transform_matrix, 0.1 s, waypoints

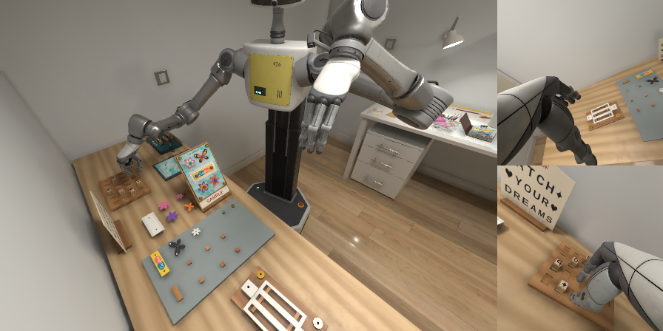R 674 -425 91, -2 0 -100, 95 -30 -2, 10, tips 15 32 134, 16 69 135, 7 47 80, -11 43 71. L 594 357 473, 0 0 -100, -100 0 0, 104, tips 9 10 133, 25 -112 135, 7 -113 135, -11 -113 131. Base. Camera 1015 451 712, -65 -43 -63, -52 85 -4
right matrix: 0.297 0.955 -0.025 0.674 0.955 -0.297 0.000 -0.425 -0.007 -0.024 -1.000 0.091; gripper: 0.010; thumb: 0.015 0.032 0.134; index: 0.016 0.069 0.135; middle: 0.007 0.047 0.080; ring: -0.011 0.043 0.071
left matrix: 0.001 -1.000 -0.003 0.594 -1.000 -0.001 0.000 0.357 0.000 0.003 -1.000 0.473; gripper: 0.104; thumb: 0.009 0.010 0.133; index: 0.025 -0.112 0.135; middle: 0.007 -0.113 0.135; ring: -0.011 -0.113 0.131
base: 0.000 0.000 0.000

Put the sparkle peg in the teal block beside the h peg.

right matrix: 0.297 0.955 -0.007 0.686 0.955 -0.297 -0.003 -0.416 -0.005 -0.006 -1.000 0.065; gripper: 0.011; thumb: 0.016 0.032 0.134; index: 0.017 0.068 0.135; middle: 0.006 0.047 0.081
left matrix: 0.000 -1.000 -0.002 0.593 -1.000 0.000 -0.001 0.357 0.001 0.002 -1.000 0.474
